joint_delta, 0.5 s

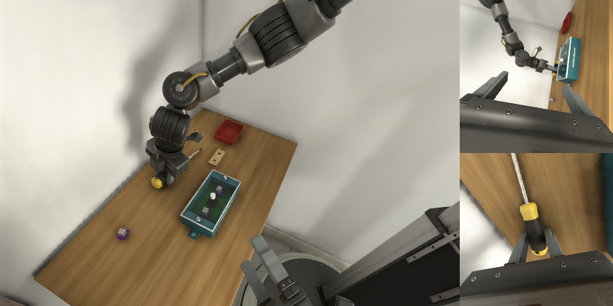R joints 28 27 -43 55 -42 -46 26, 519 -351 762, 17 -9 -98, -68 71 -19, 34. L joints 16 21 -85 74 17 29 -63, 346 -55 893, 34 -94 0, 0 0 -100, 110. Torso joints 945. Camera 450 83 1326, -17 -66 -73, -98 15 10

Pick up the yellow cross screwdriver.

R494517524563445460539466 L502492501494499499500488
